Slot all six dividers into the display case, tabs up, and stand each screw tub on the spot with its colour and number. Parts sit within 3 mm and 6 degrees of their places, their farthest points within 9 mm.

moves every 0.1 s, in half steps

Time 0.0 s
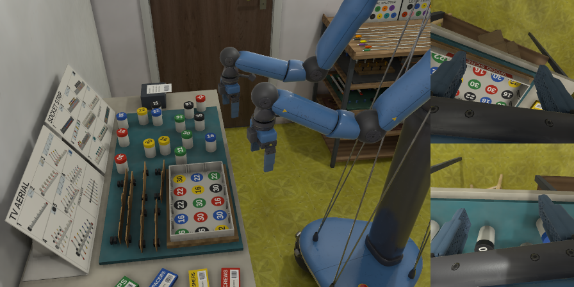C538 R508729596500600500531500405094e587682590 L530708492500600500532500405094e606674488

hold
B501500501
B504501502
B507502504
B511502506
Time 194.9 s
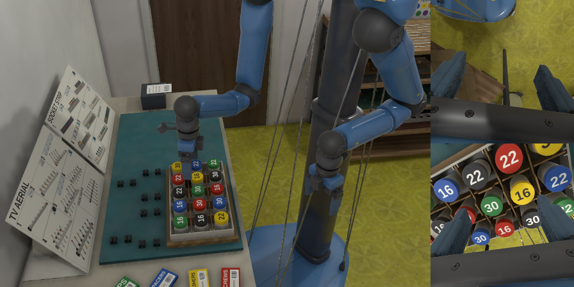C538 R473721500499600499514502599091e524689562 L575733470500600500555500416094e641669513

R589498578500544498500
R589502578501544496500
R589502578503544495500
R587502578504544497500
R584500575504544497500
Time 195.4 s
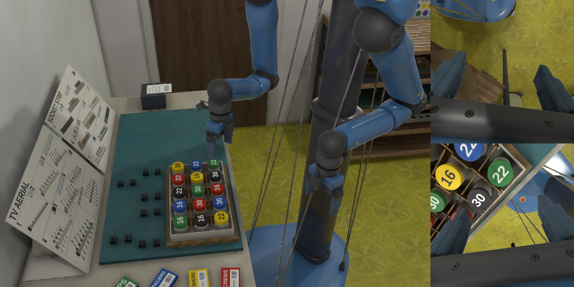C538 R500721523499600499557501582094e542687588 L575733470500600500555500416094e641669513

R575500567502538498500
R562500555502530498500
R539500533500518498500
R517500515500510498500
R505502505
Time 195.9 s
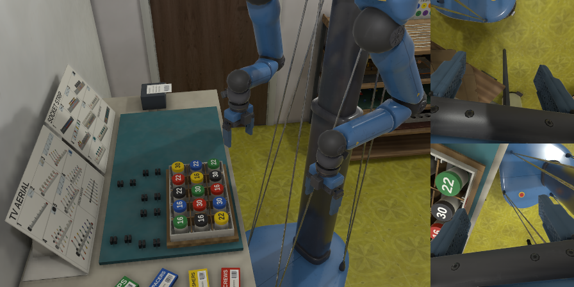C538 R514721536500600500576500566094e548680606 L575733470500600500555500416094e641669513

hold
hold
hold
hold
hold
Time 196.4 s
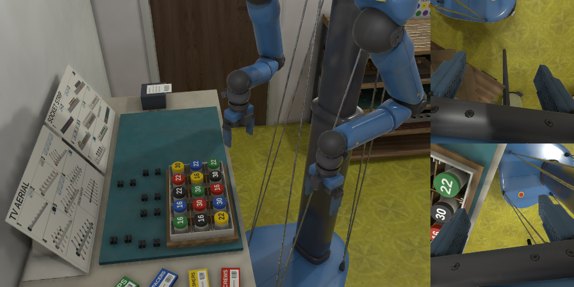C538 R514721536500600500576500565094e548679606 L575733470500600500555500416094e641669513

hold
hold
hold
hold
hold
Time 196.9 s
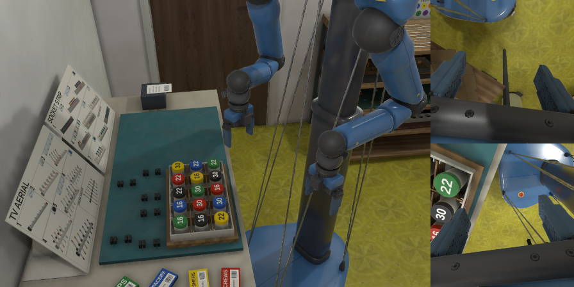C538 R514721536500600500576500565094e548679606 L575733470500600500555500416094e641669513

hold
hold
hold
hold
hold
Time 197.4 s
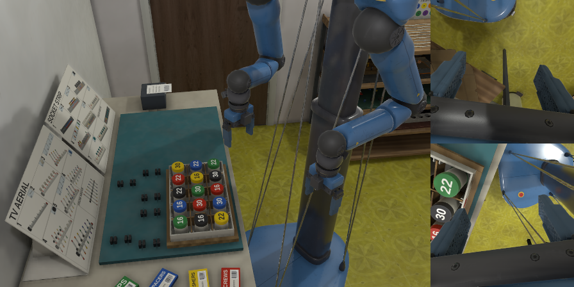C538 R514721536500600500576500565094e548679606 L575733470500600500555500416094e641669513

done
